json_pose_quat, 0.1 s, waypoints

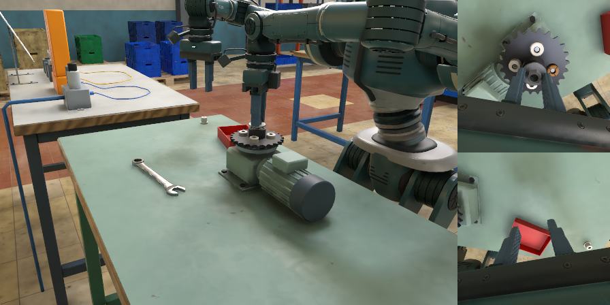R 439 -294 192, 0 0 -100, 42 -91 0, 44. L 398 -68 151, 1 0 -100, -77 -63 0, 27. Base. Camera 885 651 405, -46 -81 -37, -87 49 1
{"right": {"position": [0.439, -0.294, 0.192], "rotation": [0.001, 0.977, 0.214, 0.002], "gripper": 0.044}, "left": {"position": [0.398, -0.068, 0.151], "rotation": [0.000, -0.904, 0.428, -0.004], "gripper": 0.027}, "base": [0.000, 0.000, 0.000]}

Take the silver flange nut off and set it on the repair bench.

{"right": {"position": [0.438, -0.293, 0.193], "rotation": [0.002, 0.977, 0.212, 0.003]}, "left": {"position": [0.398, -0.069, 0.151], "rotation": [0.000, -0.905, 0.426, -0.004], "gripper": 0.000}, "base": [-0.001, 0.000, 0.000]}
